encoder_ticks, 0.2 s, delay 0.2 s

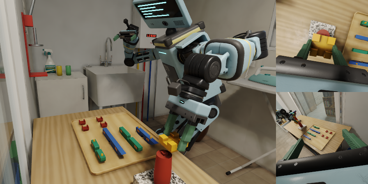R joints 92 35 -26 134 -101 73 24, 421 -55 1193, 41 85 -33, 89 -44 -4, 110. L joints 82 108 -69 82 -75 58 -7, 336 758 925, 32 11 -94, 34 -94 0, 55. Torso joints 392. Base. Camera 507 1177 1179, -15 -95 -27, -99 15 4
3099,2444,1747,3577,899,2884,2325,110,2978,3280,1264,2977,1200,2713,1966,55,392,0,0,2048

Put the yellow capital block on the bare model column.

3099,2444,1748,3577,899,2884,2325,110,2973,3259,1279,2956,1191,2721,1966,45,392,0,0,2048
